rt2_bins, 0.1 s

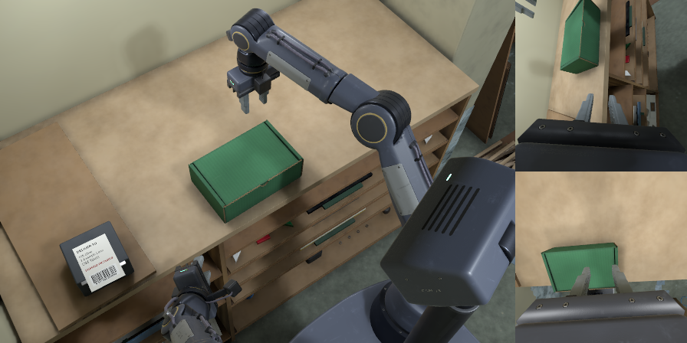R 616 -124 197, 0 0 -100, 0 -100 0, 40. L 383 180 85, 63 -49 -61, -68 5 -73, 28. Base. Camera -108 377 1239, 45 -32 -83, -58 -81 -1

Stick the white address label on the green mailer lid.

0 128 128 128 128 128 128 162 136 136 130 120 114 131 190 128 128 128
